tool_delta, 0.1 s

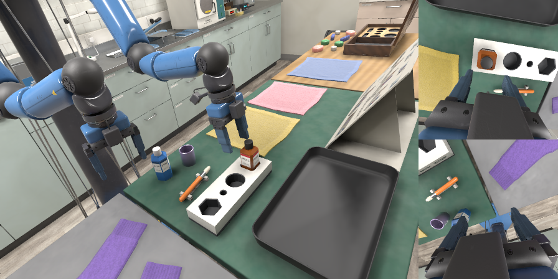R -272 359 479, 0 100 0, -80 0 -60, 94. L 12 391 558, 14 98 -12, -67 0 -74, 65. Base. Camera 507, -9 56 83, 99 15 0

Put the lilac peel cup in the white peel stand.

R501517505500500500500 L453512494499499506500
